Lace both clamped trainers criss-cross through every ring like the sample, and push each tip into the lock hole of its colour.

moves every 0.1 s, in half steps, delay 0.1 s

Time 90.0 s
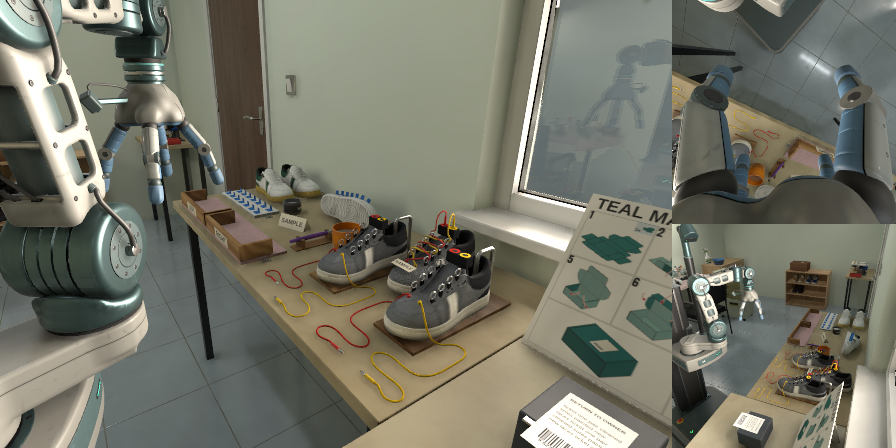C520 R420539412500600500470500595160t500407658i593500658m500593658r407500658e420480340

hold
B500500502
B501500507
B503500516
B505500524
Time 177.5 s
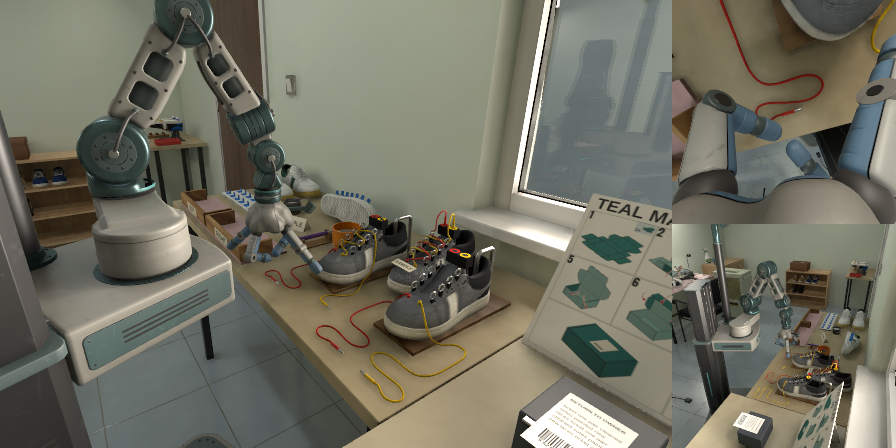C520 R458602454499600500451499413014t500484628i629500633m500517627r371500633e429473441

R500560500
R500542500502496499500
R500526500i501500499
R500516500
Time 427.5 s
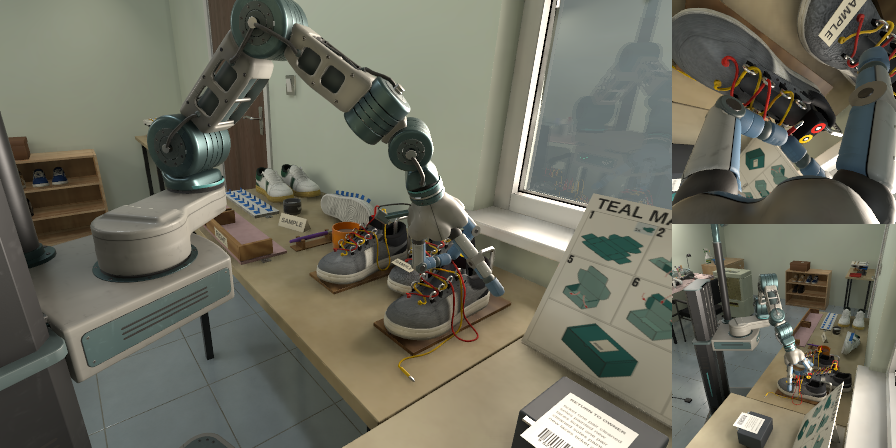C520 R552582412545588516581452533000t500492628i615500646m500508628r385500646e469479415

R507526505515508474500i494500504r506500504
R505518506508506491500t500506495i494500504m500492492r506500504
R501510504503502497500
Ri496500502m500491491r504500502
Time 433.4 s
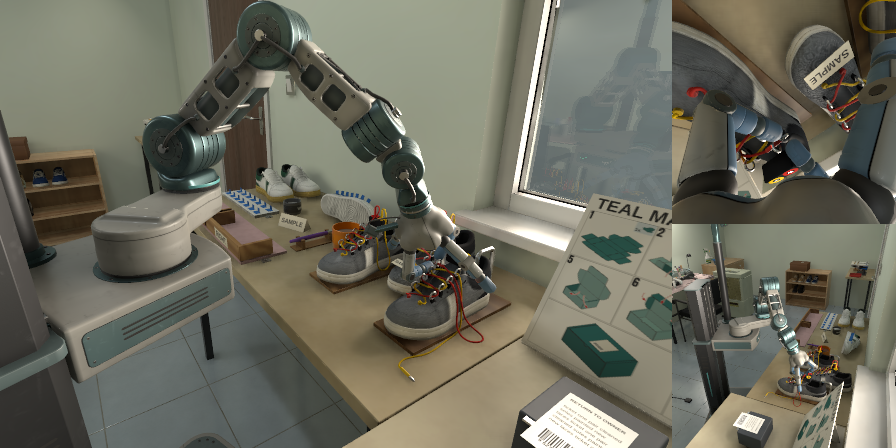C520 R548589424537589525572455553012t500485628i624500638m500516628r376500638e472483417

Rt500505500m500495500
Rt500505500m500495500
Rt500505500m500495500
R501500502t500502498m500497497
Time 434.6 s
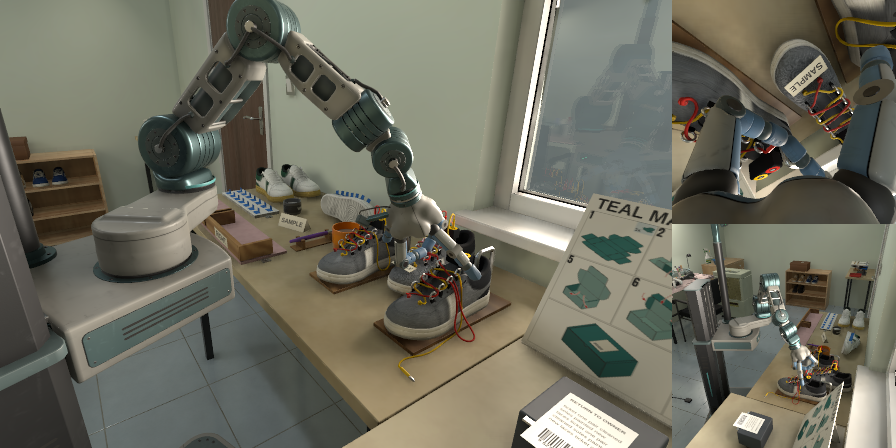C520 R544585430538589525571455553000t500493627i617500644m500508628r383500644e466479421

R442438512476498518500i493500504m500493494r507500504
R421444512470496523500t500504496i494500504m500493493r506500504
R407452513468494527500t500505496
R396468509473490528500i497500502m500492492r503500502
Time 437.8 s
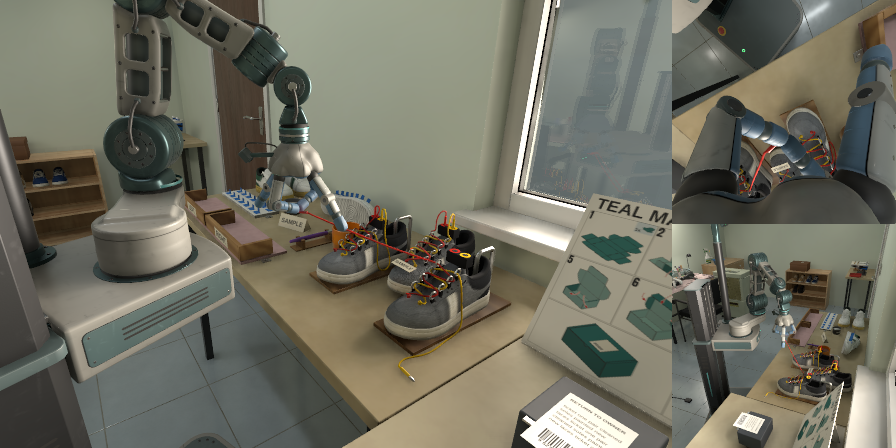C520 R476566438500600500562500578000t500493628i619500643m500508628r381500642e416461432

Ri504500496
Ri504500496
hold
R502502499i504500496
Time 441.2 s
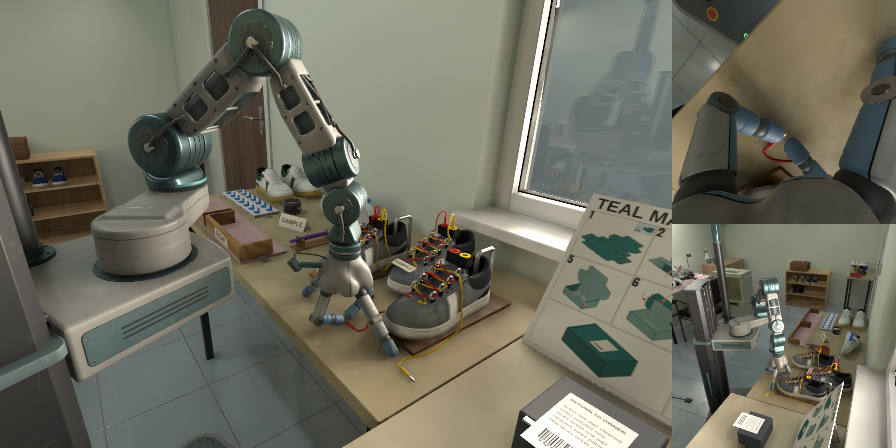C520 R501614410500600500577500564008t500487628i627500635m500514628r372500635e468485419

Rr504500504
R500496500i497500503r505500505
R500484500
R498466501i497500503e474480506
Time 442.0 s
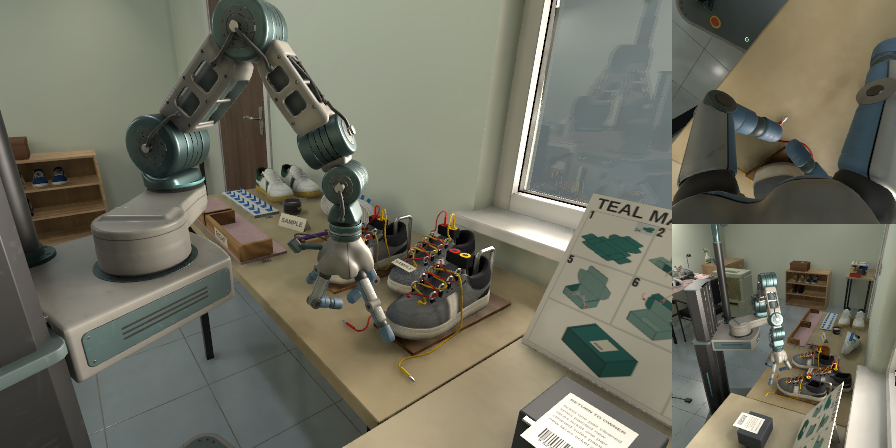C520 R501603409500600500584500555013t500484628i624500638m500516627r377500639e462480420

R523454468500588500500
R524458464500598500500
R526460463500602500500
R525460461500606500500
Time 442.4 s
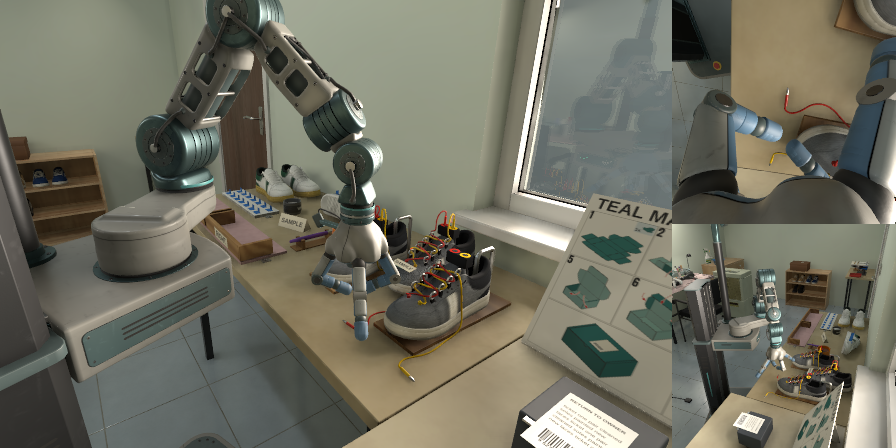C520 R506593402500600500600500492013t500484628i624500638m500516627r376500638e461475419

R528460461500606500500
R528470461500606500500e510498487
R526482463500604500500e511506485
R525500461500604500500
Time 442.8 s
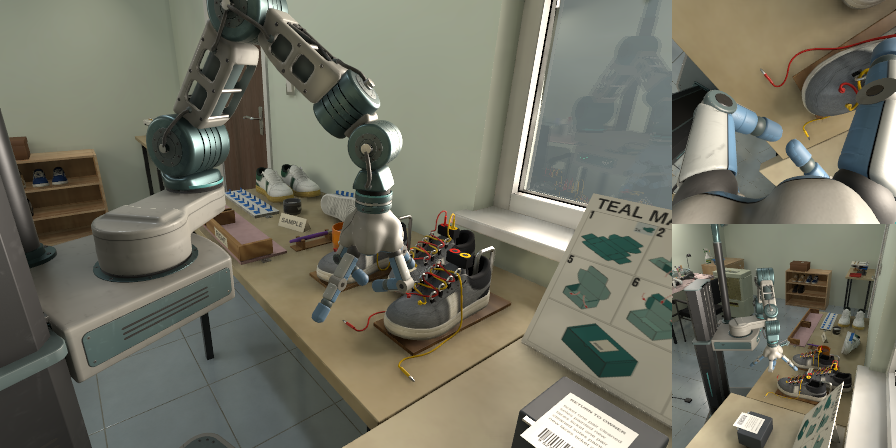C520 R512586394500600500565500424013t500484628i624500638m500516627r376500638e462473417

R526514463500606500500
R526528463500606500500
R526532463499604498500
R526534463499604498500
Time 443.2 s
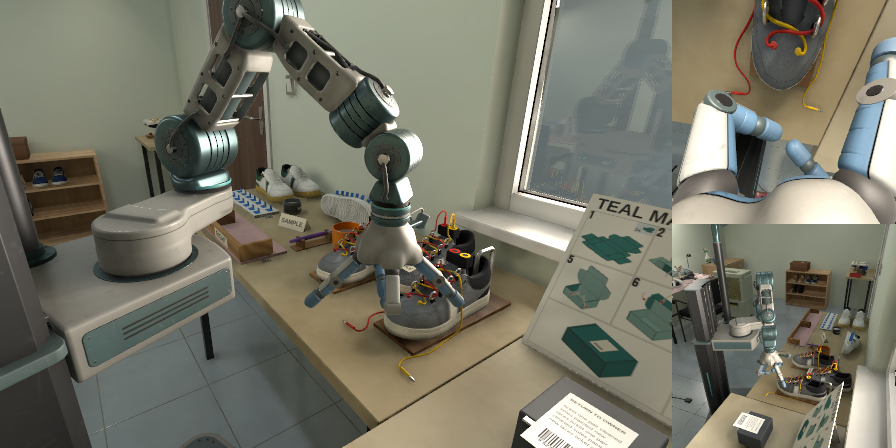C520 R517590386499600500492500400013t500484628i624500638m500516627r376500638e469476412

R526532463502604499500
R523530465502598499500
R521528469499586498500e523528478
R516520479499564498500
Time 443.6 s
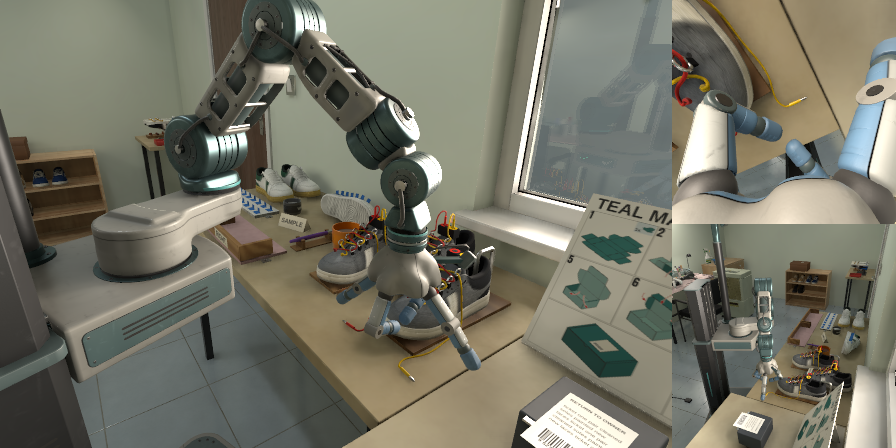C520 R523596378499600501426500432013t500484628i624500638m500516627r376500638e477481405

R510512487499540498500
R505506491499520498500
hold
hold
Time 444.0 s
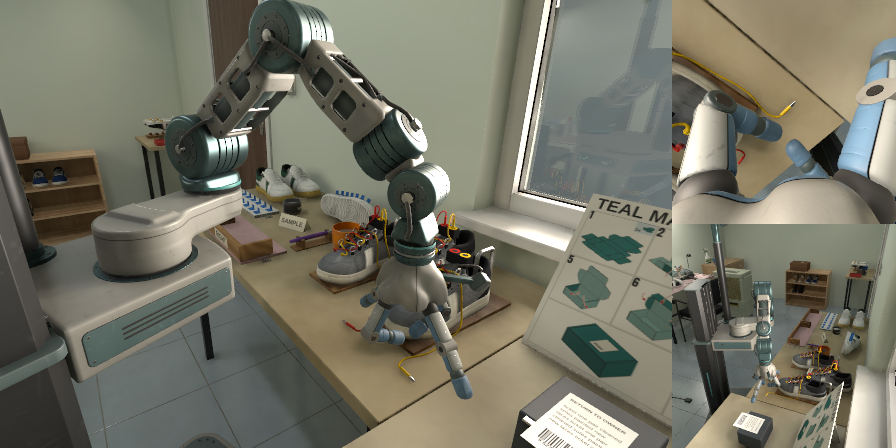C520 R525599375500600500411500454013t500484628i624500638m500516627r376500638e480484403

R498498501
hold
hold
hold
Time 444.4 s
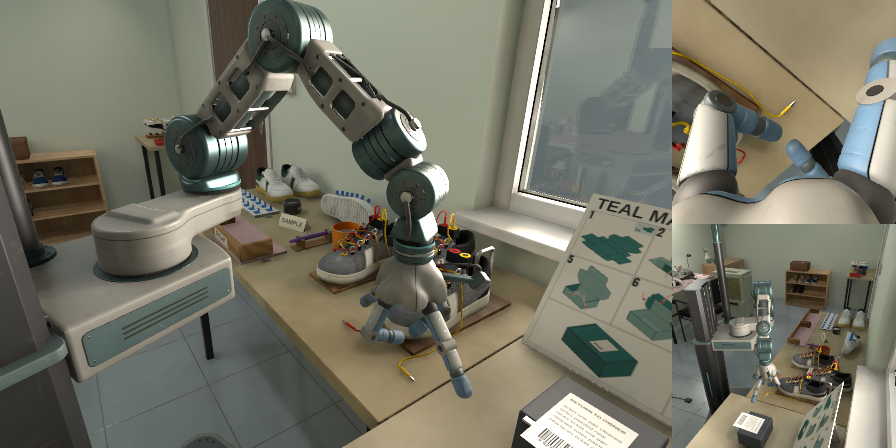C520 R524599376500600500411500454013t500484628i624500638m500516627r376500638e479484403

Ri502500498r498500498
hold
hold
Ri501500498r498500498
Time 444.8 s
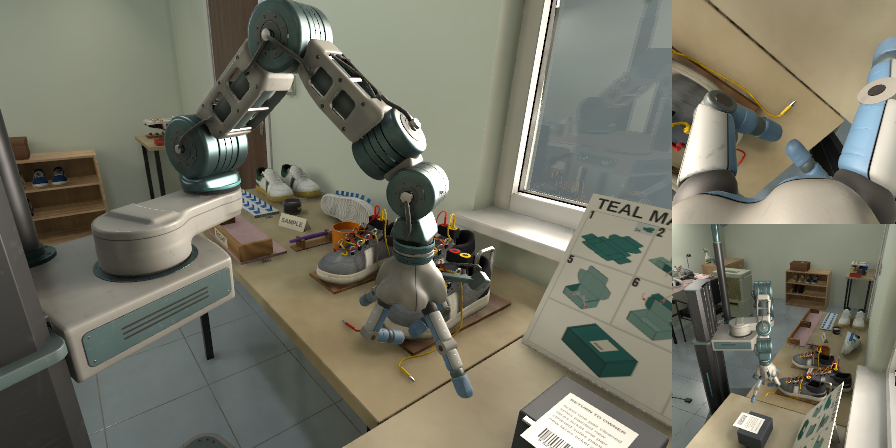C520 R524599376500600500411500454013t500484628i625500637m500516627r375500637e479484403

Ri501500499
hold
Rr498500498
hold
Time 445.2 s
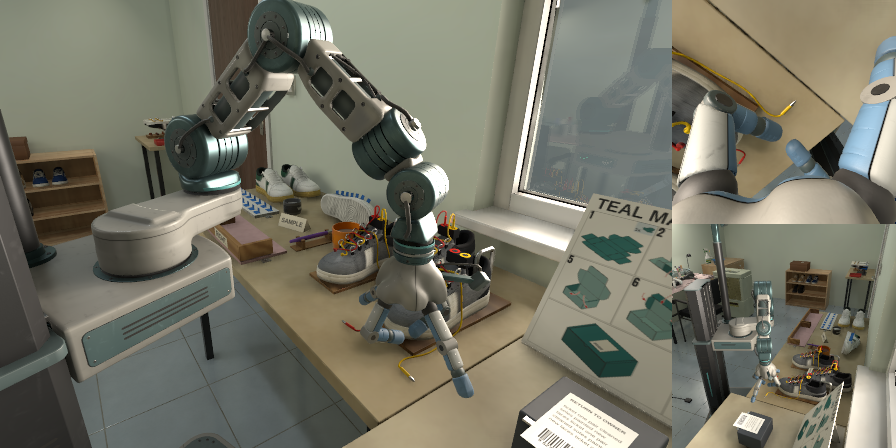C520 R524599376500600500411500454013t500484628i626500636m500516627r373500636e479484403

hold
Rr498500498
R500510500
R500526500500498500500
R502546499500496500500r498500498
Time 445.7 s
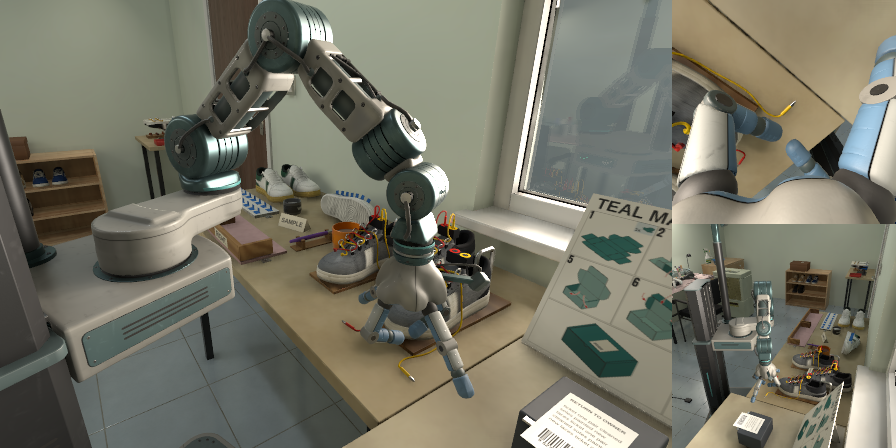C520 R524599376500600500411500454013t500484628i627500635m500516627r372500634e480484403

R500562497500496500500
R500564497500496500500
R500550500r499500499
R498534501r499500499
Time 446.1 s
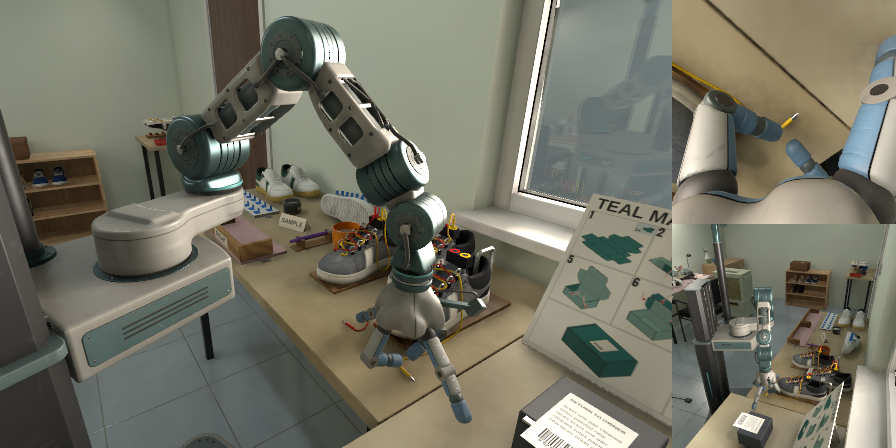C520 R524611375500600500413500451013t500484628i627500635m500516627r370500632e485491399

R500522500
R499518498i499500501
hold
hold
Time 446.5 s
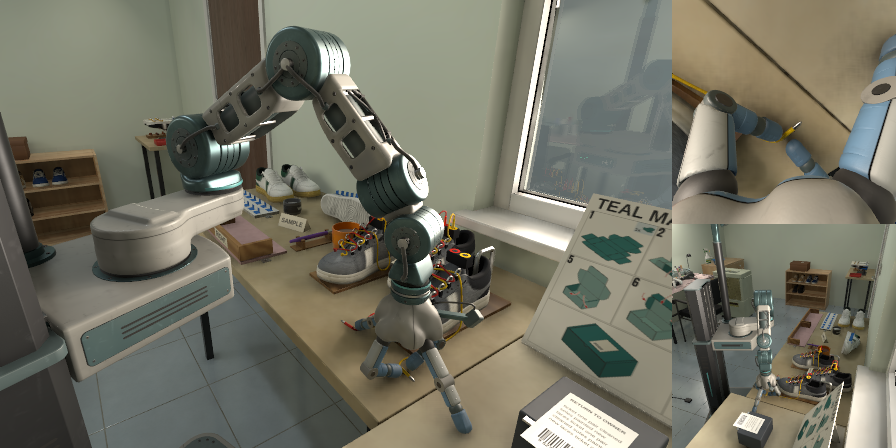C520 R524615375500600500413500451013t500484628i629500633m500516627r367500629e486493399

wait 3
R500520500
R500524500
hold
Ri498500501
hold
Ri498500502
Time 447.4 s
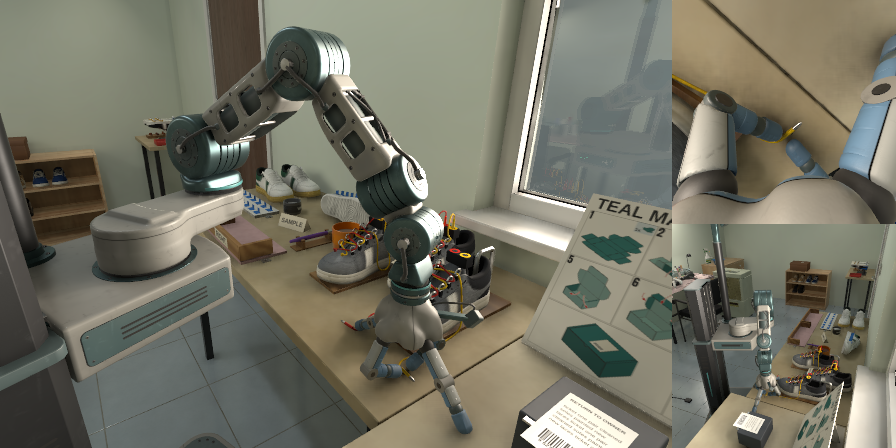C520 R524615375501600500413500451013t500484628i629500632m500516627r367500629e487493399

Ri498500502
Rr502500503
Ri498500502
hold
Rt500505500i495500505m500495500r509500509
hold
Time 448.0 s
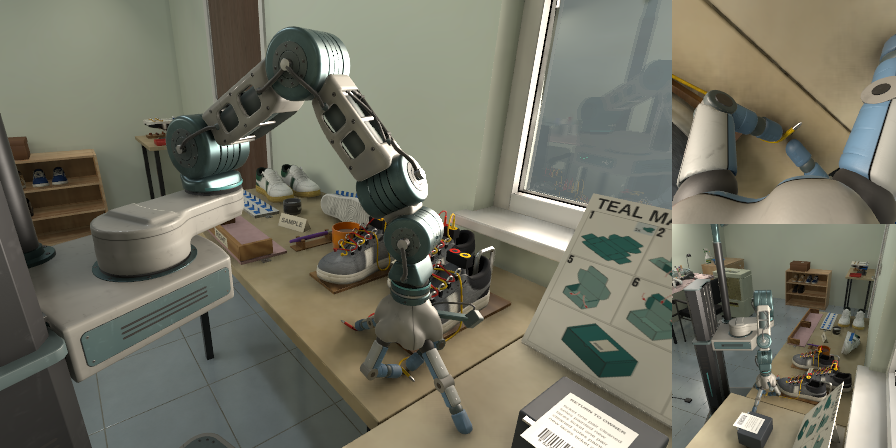C520 R524615375501600500413500451013t500484628i629500632m500516627r367500629e487493399

Rt500505500m500495500
Rt500505500m500495500
Rt500505500i494500506m500495500r508500508
Rt500505500m500495500
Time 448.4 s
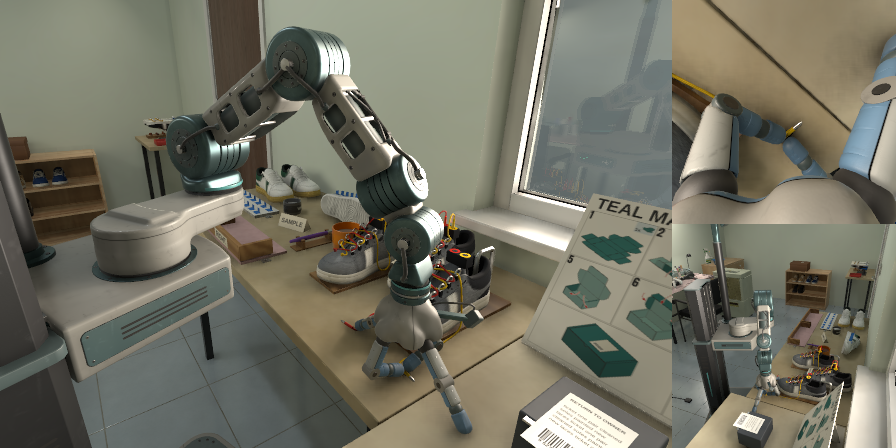C520 R524615376500600500413500451002t500490628i630500632m500511627r368500630e487493399

Rt500501500m500499500
R500518497t500503497i493500507m500496496
R500512497i492500508
R500500497
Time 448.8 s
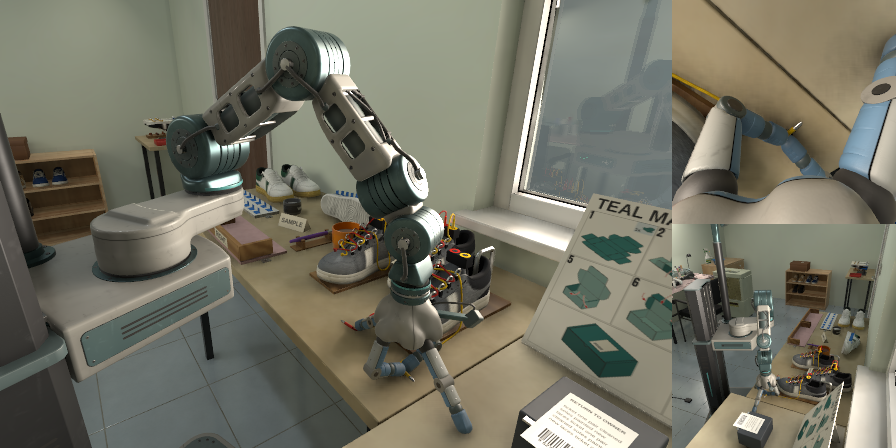C520 R524615376500600500413500451000t500493628i630500632m500509628r368500630e487493399

R500484497m500495496r508500508
R502464499500496500500t500504497r508500508
R500446503500490500500i494500506m500494495r508500507
R504436507500470500500t500504496i493500506r507500506
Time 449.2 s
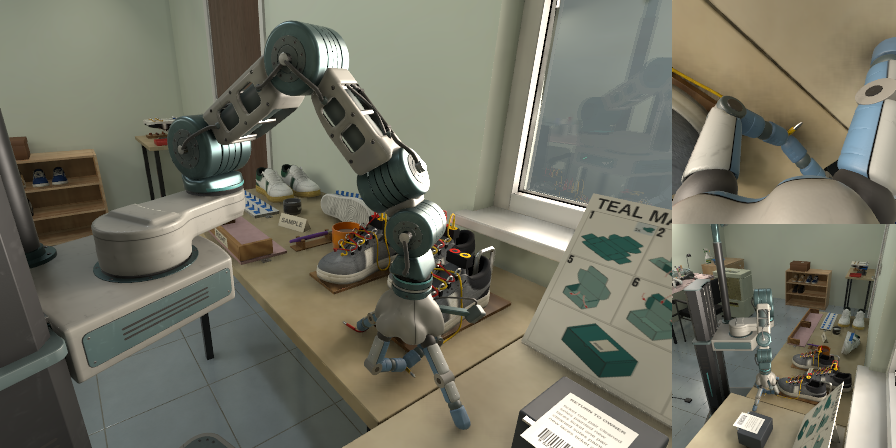C520 R525611375500600500413500450000t500493628i623500639m500509628r375500637e485491399

R510436512500446500500i493500506m500493494r507500505
R515444518500422500500t500505495i493500505r507500505
R515450521500406500500i493500505m500492493r506500505e481484524
R516452523500400500500i494500505
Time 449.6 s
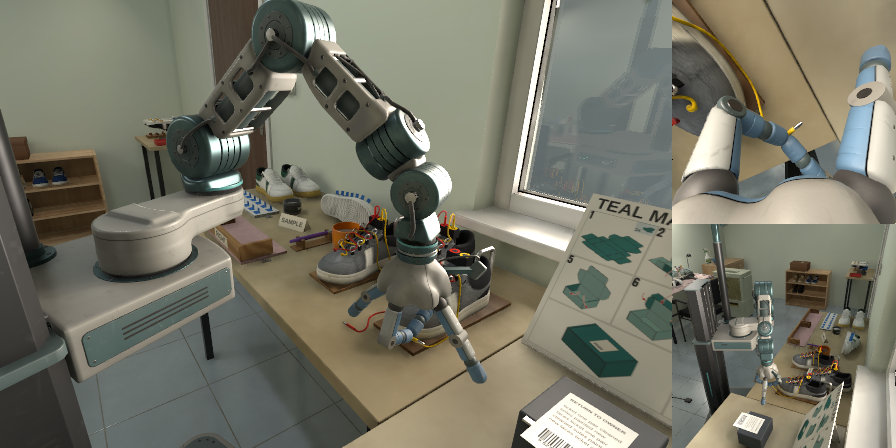C520 R526598378500600500438500422000t500493628i616500645m500509628r383500644e480483404

R516452523500398500500t500506494i493500505m500491492r505500504
R518454524500398503500i494500504r507500505
R518454524500398503500i497500502m500490491r507500505
R516452523500398500500i498500501r507500504
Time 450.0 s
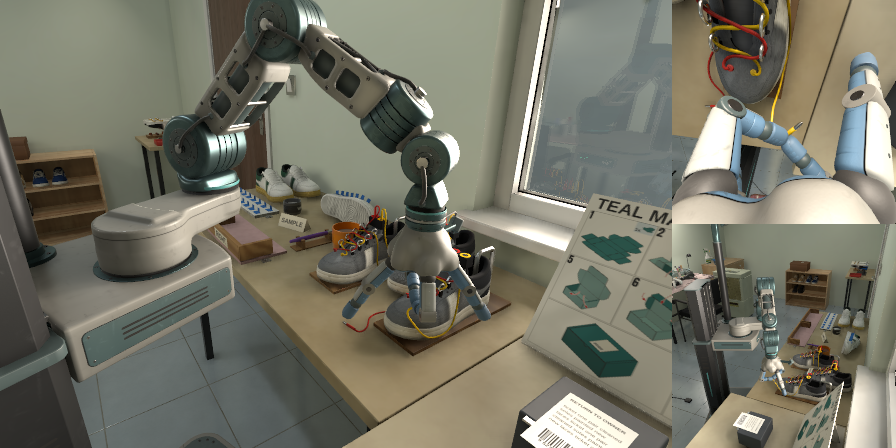C520 R530587383500600500508500400000t500493628i608500651m500509628r389500648e478480409

R518452521500398500500i497500501r507500504
R520454527500400500500
R524460535501404502500i496500502r506500503
R535468554501418502500i494500503
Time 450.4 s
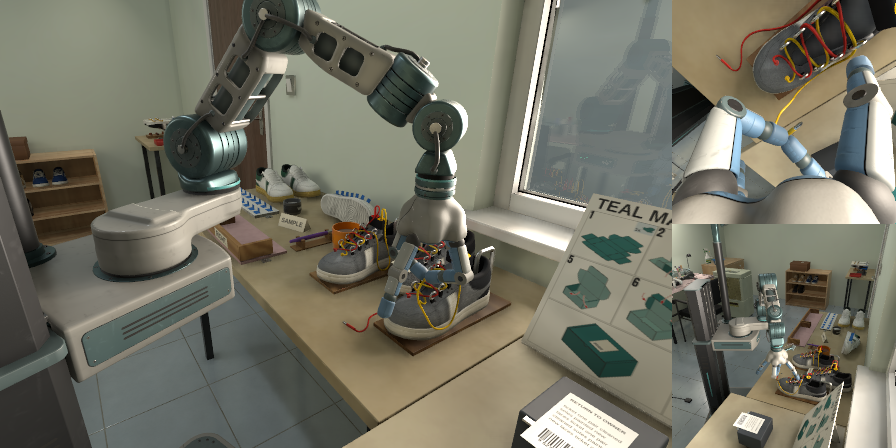C520 R534577388500600500574500433000t500493628i605500652m500509628r397500653e476476413

R549478574500432500500i493500503r504500502
R562490592500446500500e528522537
R567498598500456500500
R562510586500468500500
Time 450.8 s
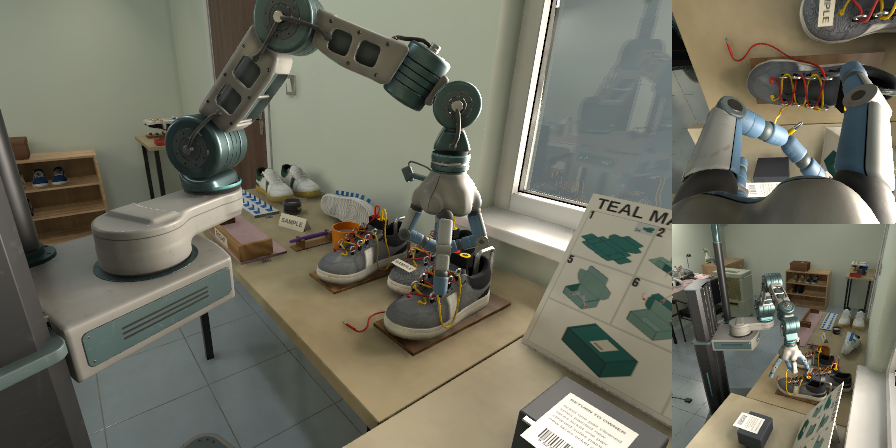C520 R544572403500600500598500480000t500493628i598500655m500509628r402500656e480478419

R557520565500480500500
R546528540502490499500
R534532521
R518530509
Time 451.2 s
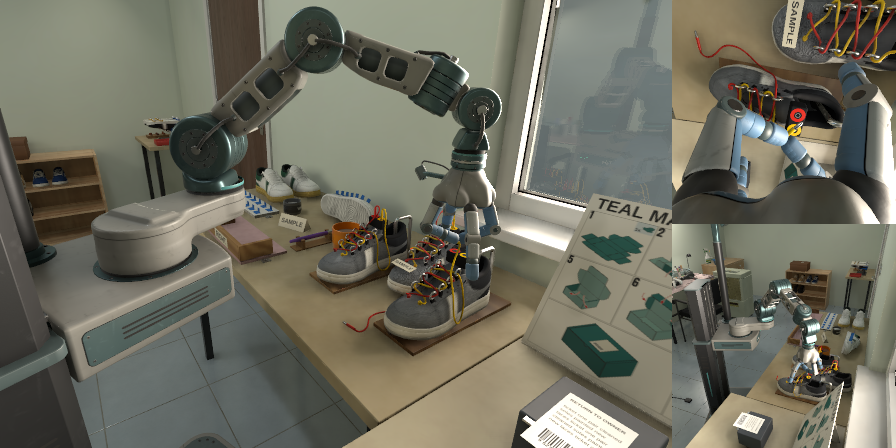C520 R556575418499600499600501498000t500493628i597500656m500509628r402500656e489484424

R508524504
R503516500
R500510500
hold
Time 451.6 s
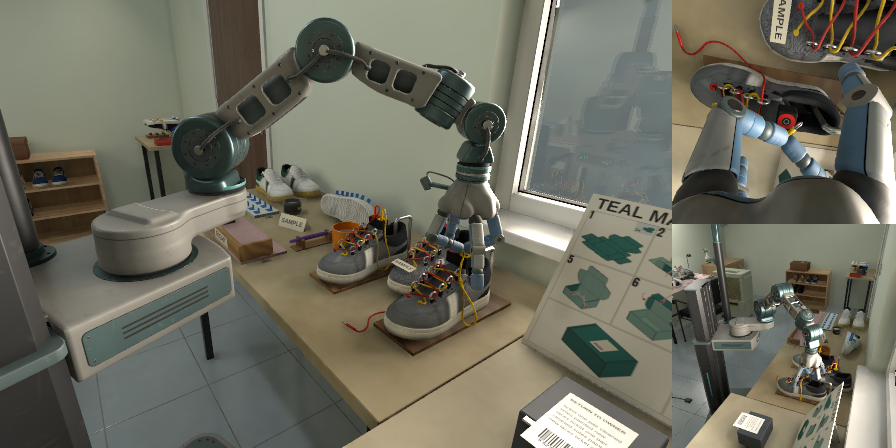C520 R559581419500600500600500498000t500493628i597500656m500509628r402500656e492487424

hold
hold
hold
hold
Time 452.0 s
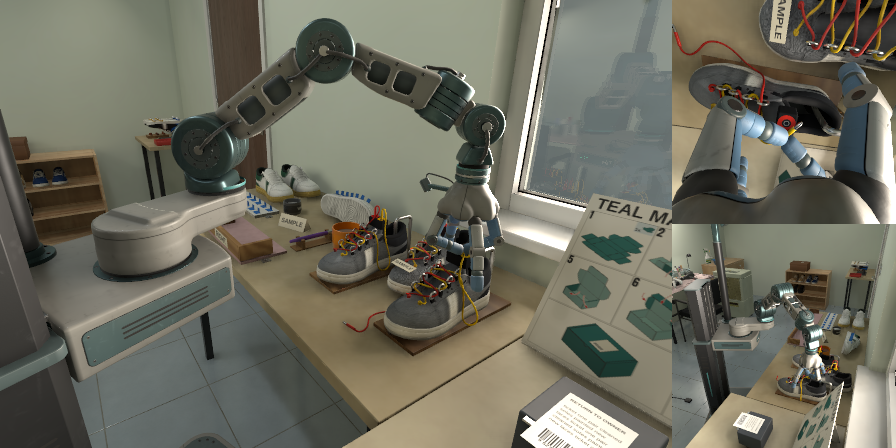C520 R558581419500600500600500498000t500493628i597500656m500509628r402500656e492488424

Rm500491492
Rt500503498m500496497
Rt500499500m500501500
Rt500497500m500503500
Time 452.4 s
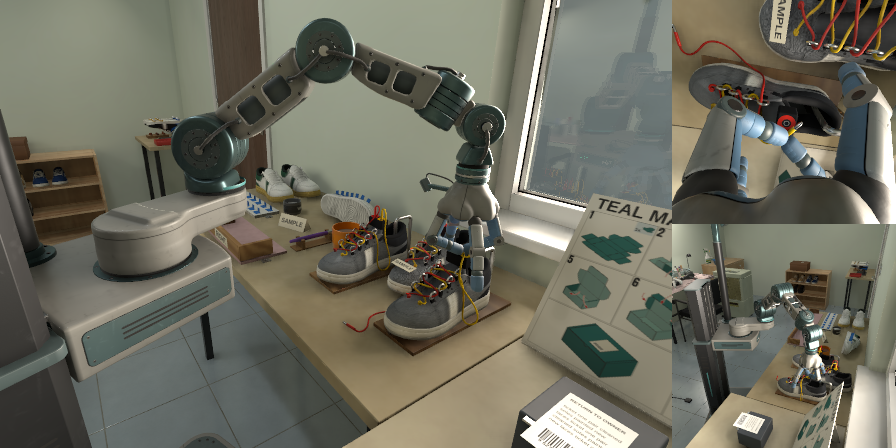C520 R558581419500600500600500498000t500493628i597500656m500509628r402500656e492488424

Rt500495500m500505500
Rt500492500i510500495m500508500r490500495
Ri518500490m500505500r485500491
Rt500497499r482500488
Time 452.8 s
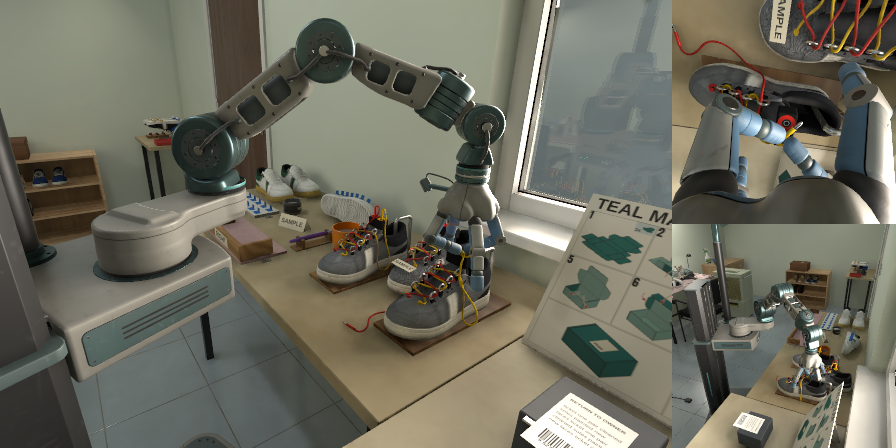C520 R558581419500600500600500498006t500488628i599500655m500513628r401500655e492488424

Ri516500489r483500488
R500494500i511500491m500500499
R500488500504500499500i509500493r492500494
R502488499517500499500
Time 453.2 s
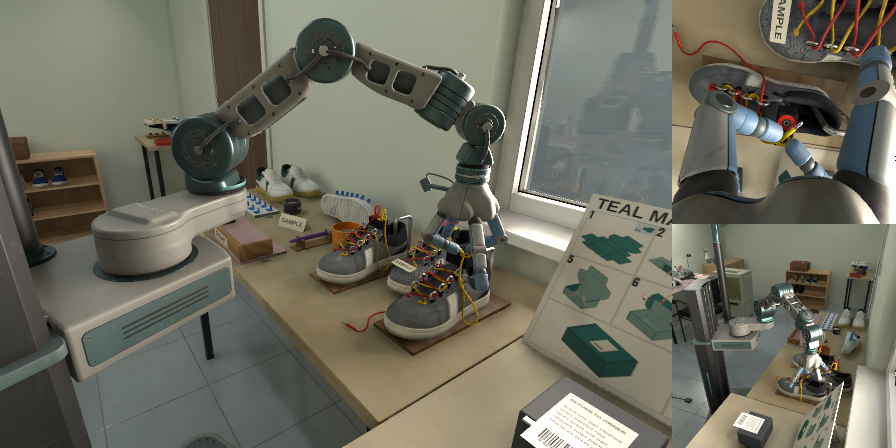C520 R558581419500600500600500498012t500485627i619500643m500516628r380500642e492487424

R502492499531500500500r498500498
R502496499543500501500i501500499
R500498500548500499500r499500499
R498498501551500499500
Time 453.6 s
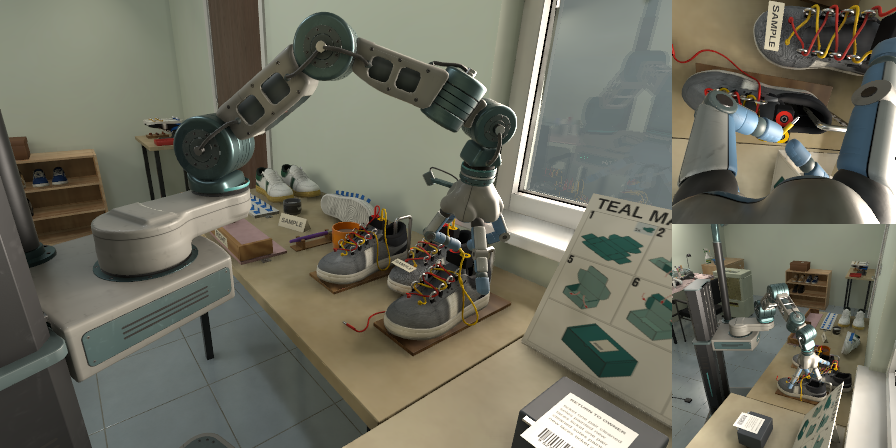C520 R559579420500598519600500498012t500485627i624500638m500516627r377500639e494487415

R497498503551500499500
R500498503551500499500
R500500503551500499500
R498502501544500500500
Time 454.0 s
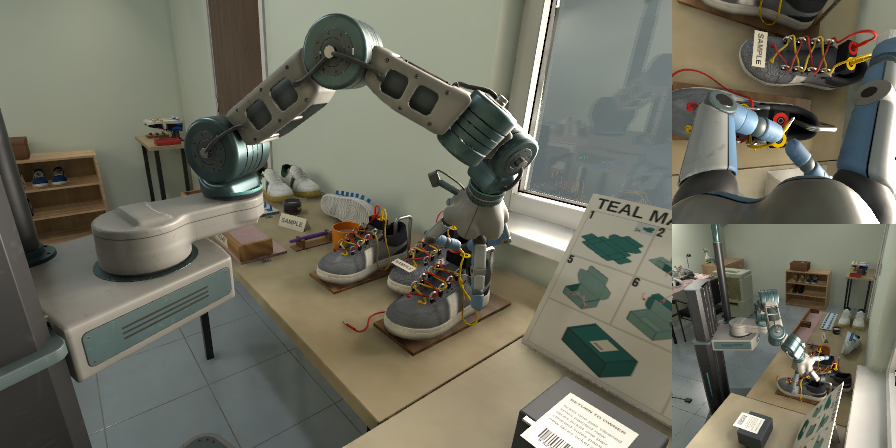C520 R559578421502586551600500497012t500485627i624500638m500516627r376500638e500490397

R498506501533500501500
R498508501518500500500
R500512500
hold
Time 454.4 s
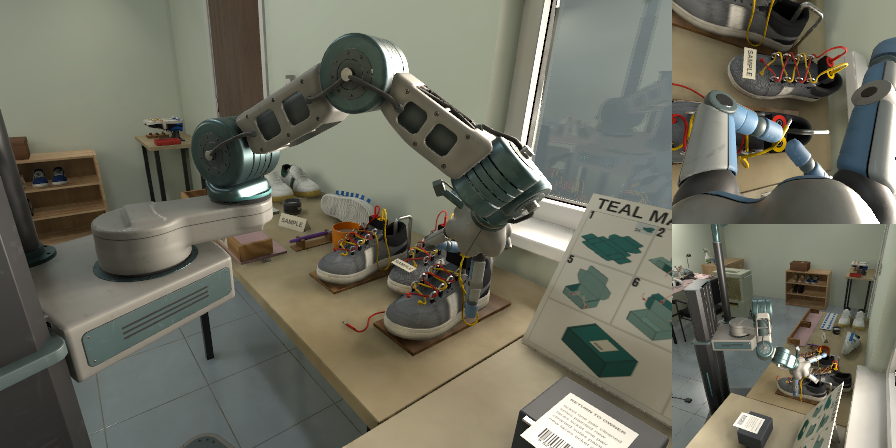C520 R559579422502572570600500497012t500485627i624500638m500516627r376500638e506497385

hold
R500502500
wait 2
R500502503m500500501
R500502506502502499500t500499501
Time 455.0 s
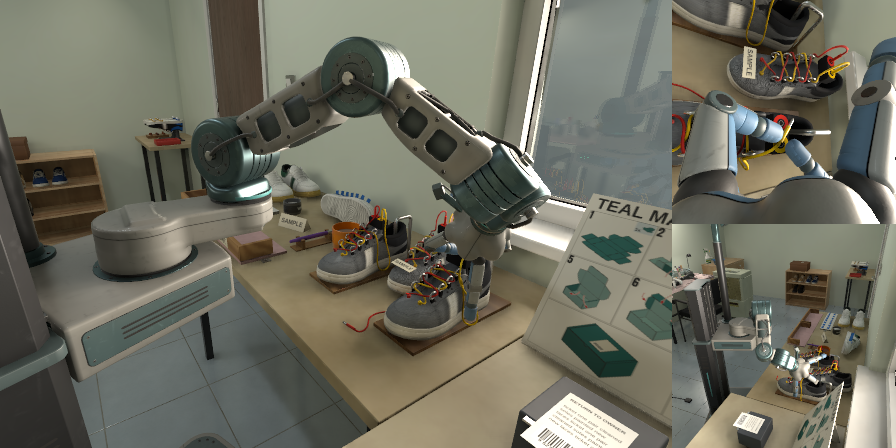C520 R559580422502571570600500497012t500485627i624500638m500516627r376500638e506498385

hold
Rm500500501
hold
R500502503m500500501
Rt500504501m500495501
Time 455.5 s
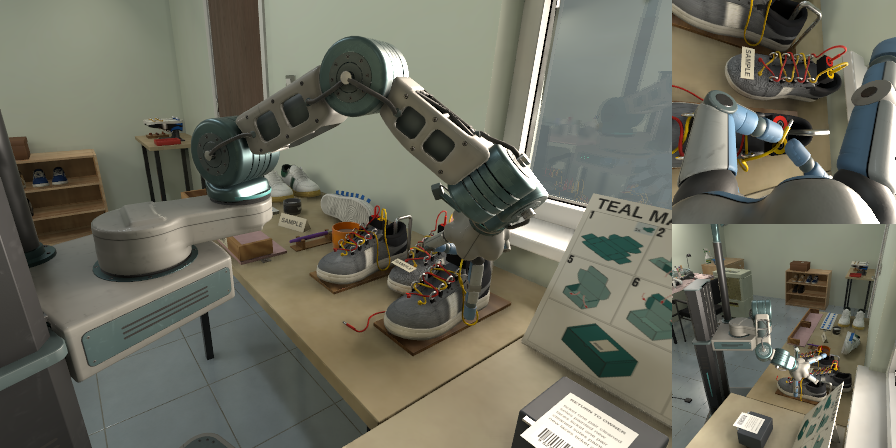C520 R559580422503571571600500496011t500485627i624500638m500515627r376500638e506497385

hold
Rt500505500m500495500
Rt500505500m500495500
Rt500505500m500495500
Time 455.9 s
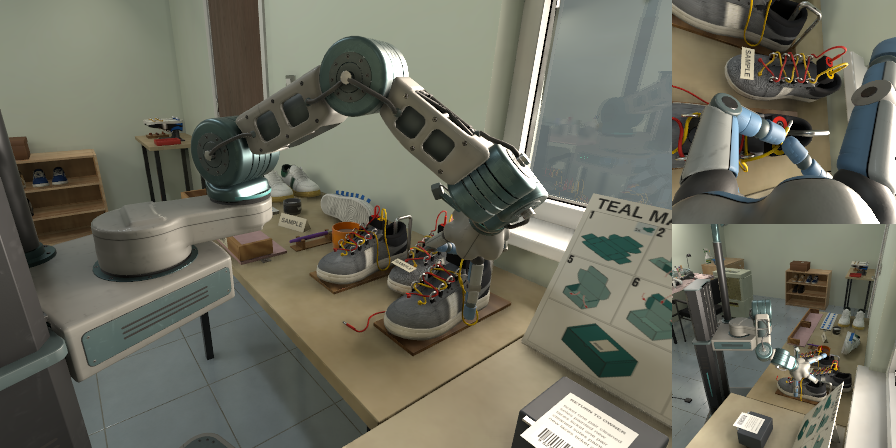C520 R559580423503571571600500496001t500490627i624500638m500510627r376500638e506497385

Rt500501500m500499500
Rt500502498i498500502m500497497r502500501
Rt500503496i495500505m500494494r505500505
R498500501t500504496i493500506m500493494r507500506
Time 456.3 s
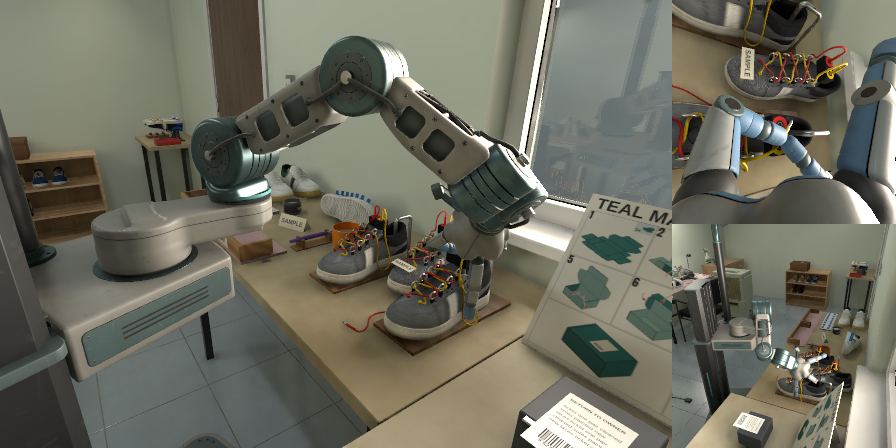C520 R559579423503571571600500496000t500491628i624500638m500509628r377500639e506497385

R498496501i493500506m500493494r507500505
R500490500i493500506m500494495r507500505
R502482499495498497500t500502498i493500505m500496497r507500505
R502478496486496493500r507500505
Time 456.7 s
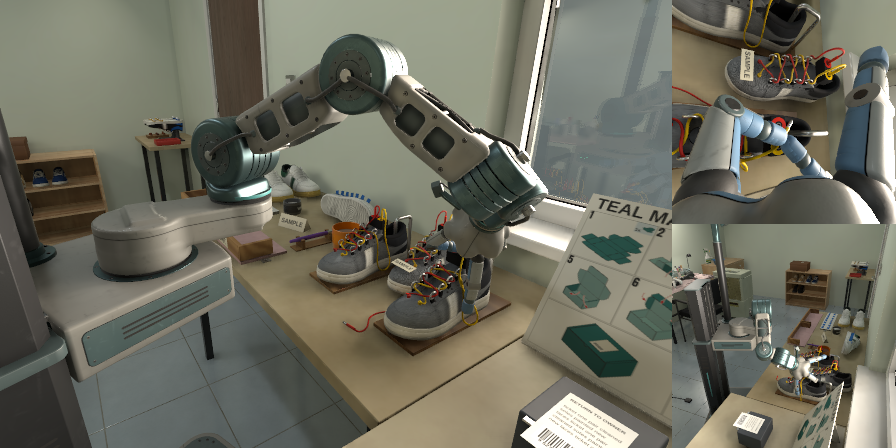C520 R559578423503571570600499496000t500491627i615500646m500509628r386500646e505497385

R502480493472494485500i497500502r507500505
R505486488459492477500i496500503r507500505
R504490486453488475500i495500503r506500504e436464585
R504492483450486474500i496500502m500496496
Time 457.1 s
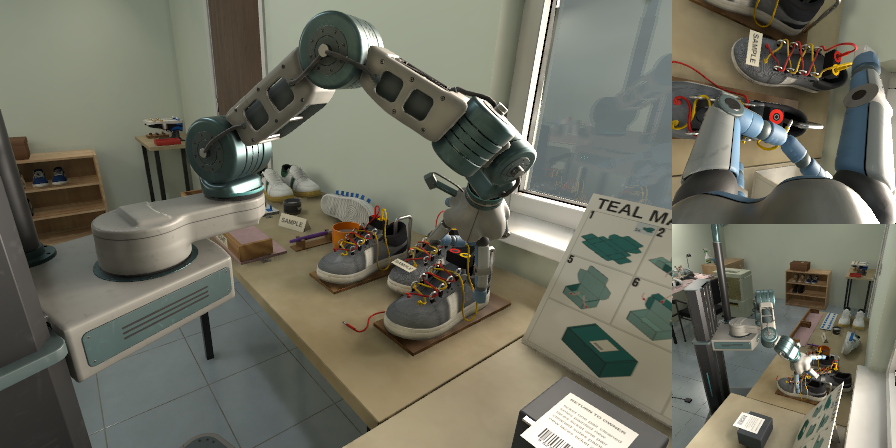C520 R560575420510584553599486503000t500491627i610500650m500508628r394500652e498489395

R504490483447486477500t500503497i499500501m500495495r501500501
R504492483445486478500i496500502m500494495r501500500
R504492486446486480500t500504496m500494494r500500499
R502494490445484481500i498500501m500493493r498500499
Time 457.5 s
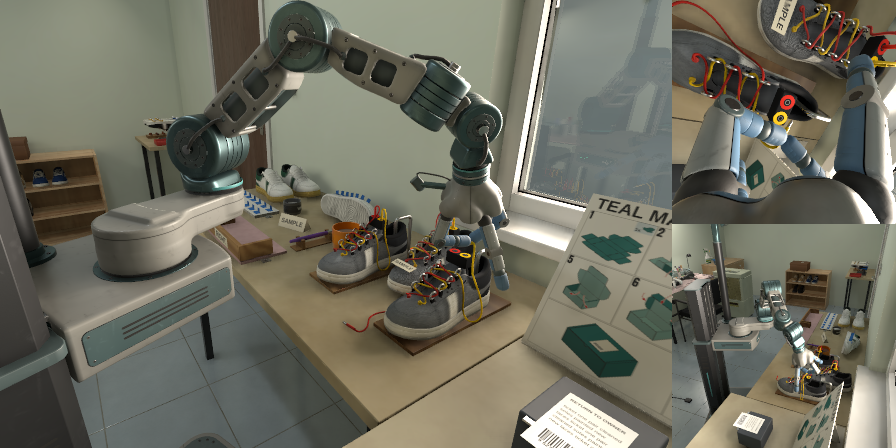C520 R561574416521595522594474521000t500491627i605500652m500508628r396500653e485484412

R500494497443484482500i497500501r503500501
R498496504443486485500i496500502r504500502
R496496508443486488500r501500501
R496496508441486489500i496500502r503500501
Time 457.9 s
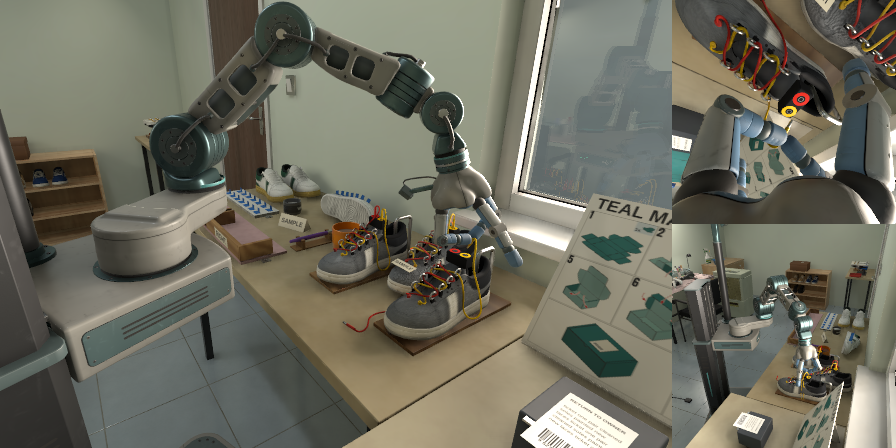C520 R561573414532594488587476542000t500491627i601500654m500508627r399500654e476481427

R496496508441486489500r501500500
R498498510441488492500r499500499
R496502508445490494500r502500501
R498504507454492495500
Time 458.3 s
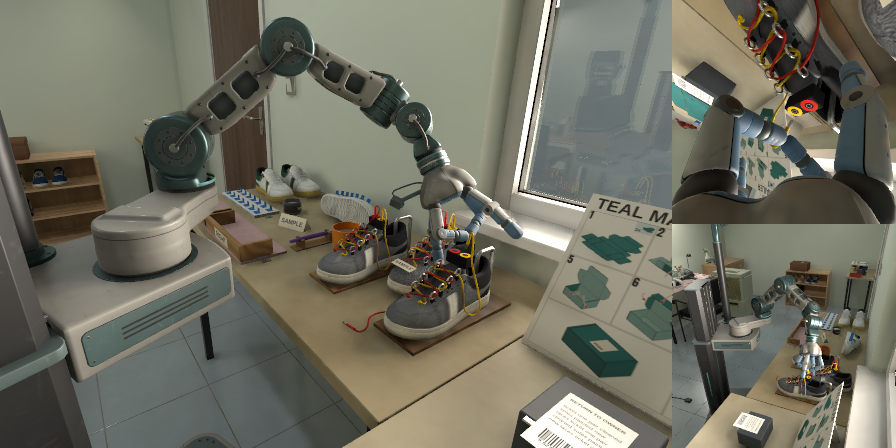C520 R561572415541580455581491558000t500491627i598500656m500508627r399500654e474485441

R498506504471496496500
R500508503486498499500
Rt500504497i499500500m500494494
Rt500502498m500496496r501500500
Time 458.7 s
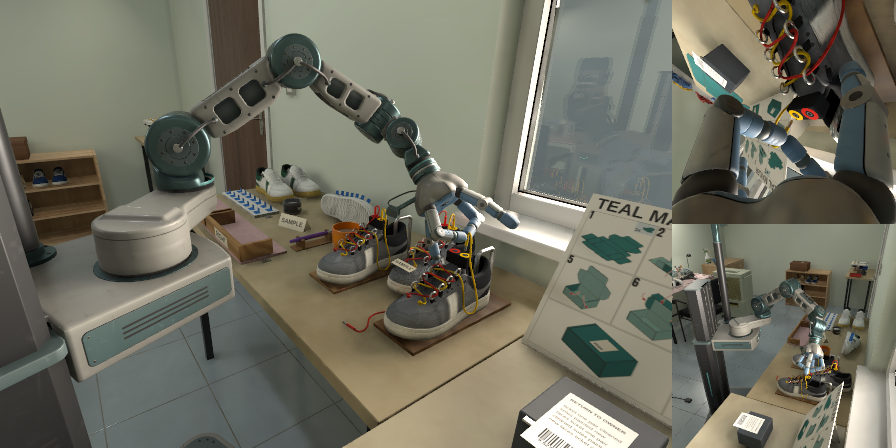C520 R561573415544570443579500561000t500491627i598500656m500508627r401500656e475490449

Ri501500499m500497497r500500499
Ri503500499r498500499
Ri504500498
Rr497500499
